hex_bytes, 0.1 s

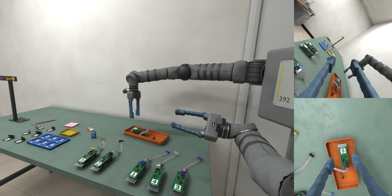R -78 296 981, 5 100 -2, 51 -1 86, 52. L 130 193 593, -91 -9 41, 34 -72 61, 45. Camera 430, 0 18 98, 100 -2 0

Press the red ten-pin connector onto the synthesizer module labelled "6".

800800800800800800946800800800800800800A35
